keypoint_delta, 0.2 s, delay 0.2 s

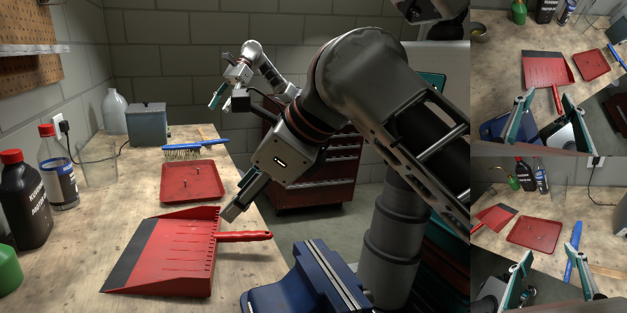R -60 214 1056, -48 75 -45, -65 3 76, 76. L 8 237 406, -44 80 40, 40 -23 89, 65. Camera 440, 0 37 93, 100 0 0

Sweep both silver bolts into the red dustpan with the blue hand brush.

R422539490483528540531527570 L454534512491531457525512442
